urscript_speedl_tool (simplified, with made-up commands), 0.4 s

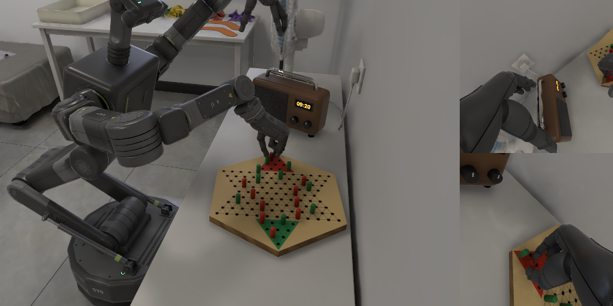R 121 578 831, 0 100 0, 100 0 -9, 8, tips 16 30 124, 15 61 126, 7 45 63, -10 43 56, -22 42 51. L 92 295 1053, 0 100 0, -96 0 29, 96, tips 15 12 123, 21 -106 124, 4 -106 125, -13 -107 122, -28 -104 102. Base. Camera 625, 0 57 82, 100 0 0

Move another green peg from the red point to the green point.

right: speedl(in_tool([-0.013, -0.010, -0.055, 0.00, 0.00, 0.00]), a=5)
right: rq_move(232)
right: set_thumb([-0.003, 0.002, 0.000])
right: set_index([0.000, 0.000, 0.000])
right: set_middle([-0.001, -0.005, 0.019])
right: set_ring([-0.001, -0.006, 0.019])
right: set_little([0.000, -0.003, 0.014])
left: speedl(in_tool([0.000, 0.000, 0.000, 0.00, 0.00, 0.00]), a=5)
left: rq_move(0)
left: set_thumb([0.000, 0.000, 0.000])
left: set_index([0.000, 0.000, 0.000])
left: set_middle([0.000, 0.000, 0.000])
left: set_ring([0.000, 0.000, 0.000])
left: set_little([0.000, 0.000, 0.000])
set_base([0.000, 0.000, 0.000])
